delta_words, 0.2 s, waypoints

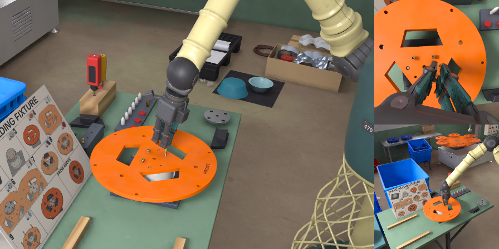R -7 768 1203, -18 98 11, 54 1 84, 10. Base. Camera 911, 4 51 86, 100 -9 0

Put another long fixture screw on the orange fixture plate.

R down 6 close 10 B500500500
